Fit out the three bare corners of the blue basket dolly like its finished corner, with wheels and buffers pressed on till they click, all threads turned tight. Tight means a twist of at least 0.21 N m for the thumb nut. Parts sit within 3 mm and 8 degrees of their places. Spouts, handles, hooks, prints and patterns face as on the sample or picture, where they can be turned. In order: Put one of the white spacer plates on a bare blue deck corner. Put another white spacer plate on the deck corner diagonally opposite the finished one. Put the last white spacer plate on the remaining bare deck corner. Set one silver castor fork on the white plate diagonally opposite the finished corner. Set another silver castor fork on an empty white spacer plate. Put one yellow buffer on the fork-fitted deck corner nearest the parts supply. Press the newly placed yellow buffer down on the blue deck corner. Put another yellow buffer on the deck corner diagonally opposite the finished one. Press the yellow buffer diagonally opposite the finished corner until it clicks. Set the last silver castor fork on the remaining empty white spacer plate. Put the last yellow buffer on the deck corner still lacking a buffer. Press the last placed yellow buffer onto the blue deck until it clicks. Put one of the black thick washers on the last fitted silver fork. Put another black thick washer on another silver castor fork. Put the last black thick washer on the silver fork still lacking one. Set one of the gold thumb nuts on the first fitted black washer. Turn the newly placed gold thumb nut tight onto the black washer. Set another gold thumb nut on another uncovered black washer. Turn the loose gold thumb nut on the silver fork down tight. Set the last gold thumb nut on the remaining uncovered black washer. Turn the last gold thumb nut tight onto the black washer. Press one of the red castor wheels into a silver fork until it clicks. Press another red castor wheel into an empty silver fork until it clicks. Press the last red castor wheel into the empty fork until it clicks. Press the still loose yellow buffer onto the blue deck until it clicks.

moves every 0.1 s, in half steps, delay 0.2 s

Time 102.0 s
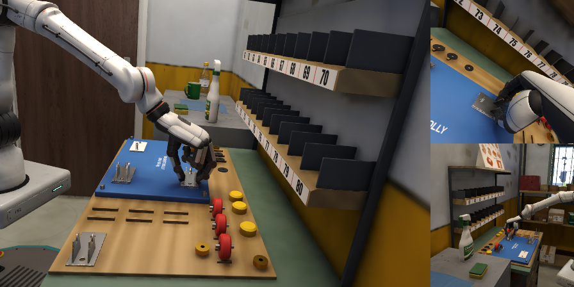C518 R492591450510599500599490502028t521540677i534589678m510590679r486561579l469559572e359492465

R496468497500502498500t500498500i500503500m500503500
R497454490t500493500i500509500m500508500r500498505l501498503
R501446480502504498500t500489500i500513500m500512499l501496505
R512460459504508499500i500510500r500496506l501497507
R528486439504510497500r500498507
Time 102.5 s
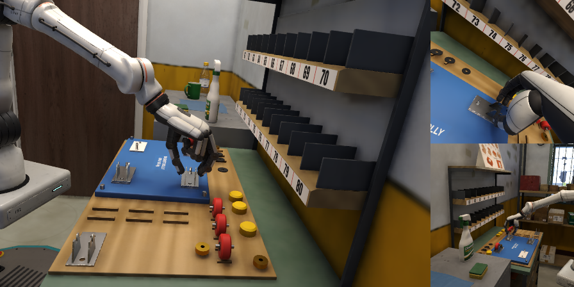C518 R492584449511599500599489501039t521536677i534596678m509597678r486559582l469558574e356492466

R554514427503512494500r500499506
R575532425503516494500r500500506l501500502
R593538438503520492500r500500503l501500502
R598534459501520490500r500500503l500500502
R590524480499516490500l500500503
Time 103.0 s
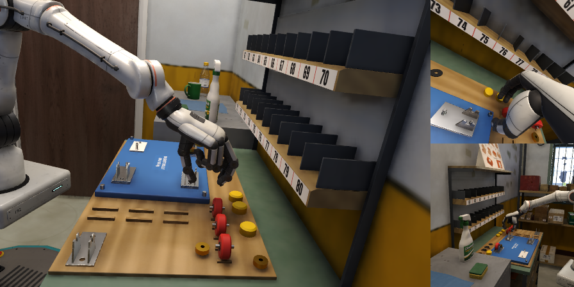C518 R509586430515599503598485487054t521528676i534604678m509604678r486557592l470556581e371496459

R575514494499512490500
R548508500499508492500l501500502
R526508501499506496500
R510506503
R504504503
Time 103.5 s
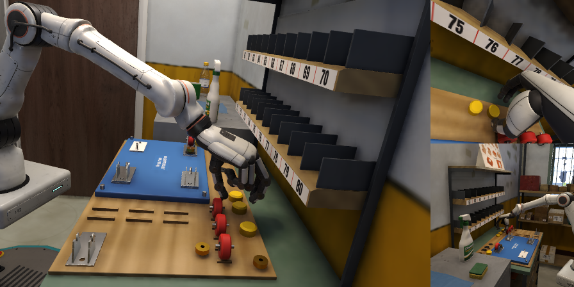C518 R525590427520598502596481477054t521528676i534604678m509604678r486557594l470555584e384503456

hold
hold
hold
R501506504499500504500
R505514505498500512500
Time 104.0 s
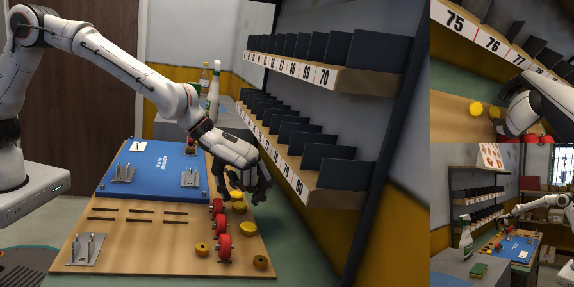C518 R527591427520598501595480477054t521528676i534604678m509604678r486557594l470556584e385503457

R506524503497502520500
R504528501497502524500
R502520500497500520500
R502510500498500512500
R500502500
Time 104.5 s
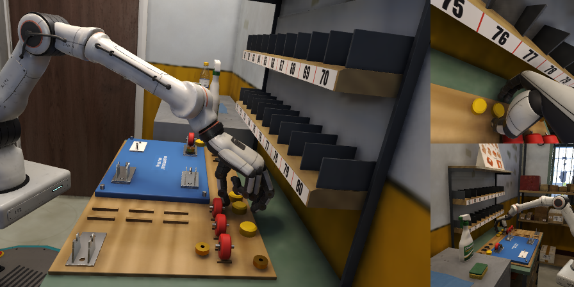C518 R527597428505600500597495476054t521528676i534604678m509604678r486557594l470556584e392508456

R498502500500500502500
hold
hold
Rt500502500i500497500m500498500
Rt500504500i500495500m500495500
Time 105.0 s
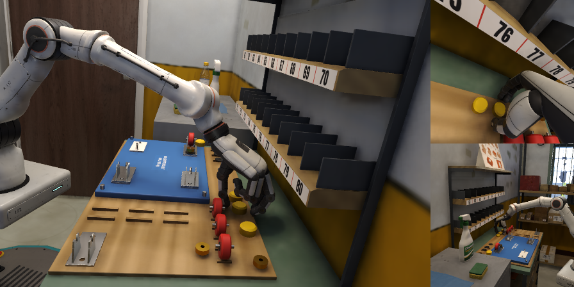C518 R527598428501600499597499476054t521529676i534604678m509604678r486557594l470556584e395510456

Ri500495500
Rt500504500i500495500m500495500
Rt500505500i500495500m500496500
Rt500505500i500495500m500496500
Rt500506500i500495500m500496500
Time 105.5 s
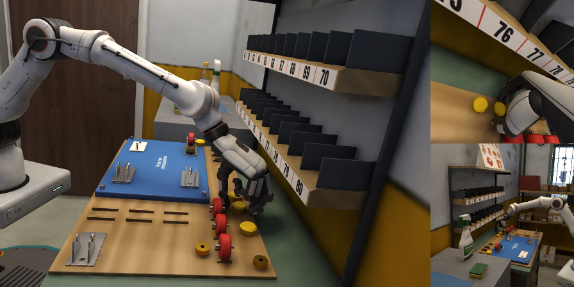C518 R527598428501600499597499476046t521530677i534597678m509598678r486557594l470556584e395510456

Rt500506500i500495500m500496500
Rt500507500i500494500m500496501
Rt500508500i500494500m500495501
Rt500509499i500494500m500495500
Rt500504499i500500499m500494499
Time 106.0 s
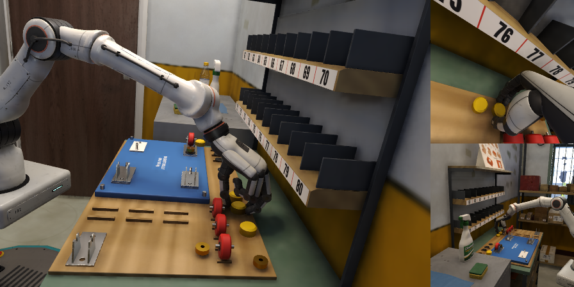C518 R527598428501600499597499476036t521533678i534589678m509592678r486557594l470556584e395510456

Rt501511498i499496499m499496499
Rt502523495i498490497m499492497r500501497l500500497
Rt503535490i498485495m499487494r500500496l501500496
Rt503537488i498484494m499485493r500500496l501501496
Ri497483495r500500496l501501496
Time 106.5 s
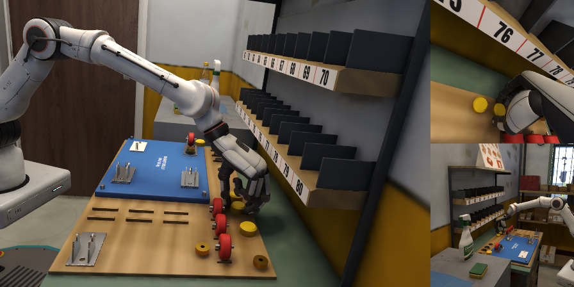C518 R527598428501600499597499476031t521535677i534587678m509588678r486557592l470556583e395510456

R496492499501500492500t503536489r500500496l501501496
R486482502500502484500i497483494r500500496
R460466511503506478500t503534490r500501496l500501497
R438456524503508478500r499501496l500501497
R437452530502510488500
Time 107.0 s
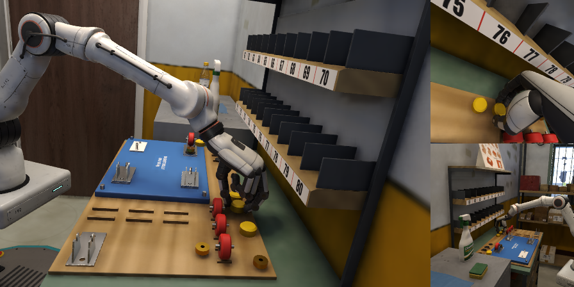C518 R526596428508600500596492475030t520537677i534587679m508589678r486557586l470557577e392508456

R449456533502510500500t504535489r499501497l500501497
R460468525501506510500
R464484515500502516500
R457498506500500518500r500502498l500501499
R452506498498498518500
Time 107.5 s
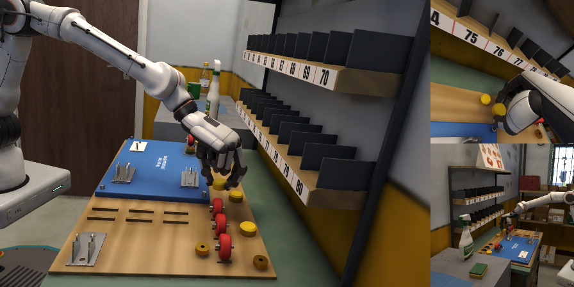C518 R512586436513599500594488468030t520537677i535587678m508589678r486558581l469559573e374497462

R464512495498498514500
R482512498499500508500
R492510499
R496504499
R498500500500498502500t505535490i496483494r500502499
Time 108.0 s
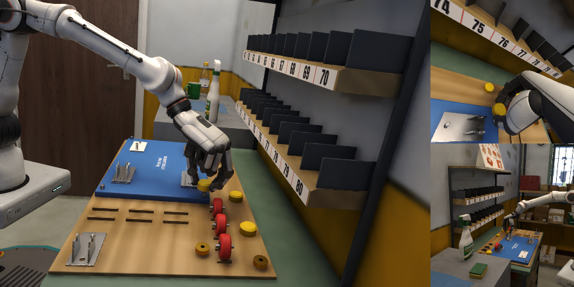C518 R503588436502600499595497468030t520537677i535587678m508589678r486560580l469560572e371496463

hold
hold
hold
hold
R500504500500500498500
R502510498
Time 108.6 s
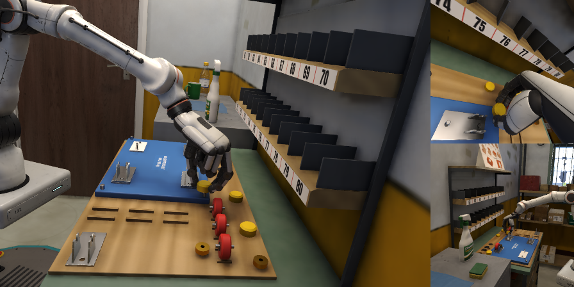C518 R503589436501600499595499469030t520536677i534587678m508589678r486562579l469560572e371496463

R502514498500502498500
R500514500
R498514502
R498510500
R498502500
